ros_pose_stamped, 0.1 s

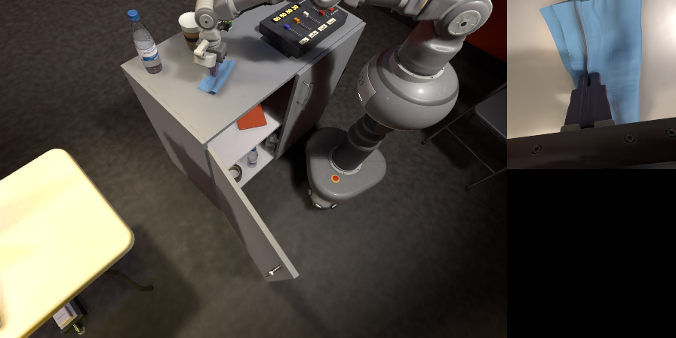R 717 -43 834, 0 0 -100, -95 30 0, 2. Camera 585 684 1536, -3 -42 -90, -100 -3 5
pose: {position: {x: 0.7172, y: -0.0430, z: 0.8344}, orientation: {x: -0.591, y: 0.807, z: -0.002, w: 0.000}}
gripper: {position: 0.0019}

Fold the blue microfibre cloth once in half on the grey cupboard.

pose: {position: {x: 0.7174, y: -0.0430, z: 0.8379}, orientation: {x: -0.587, y: 0.810, z: -0.007, w: 0.004}}
gripper: {position: 0.0000}
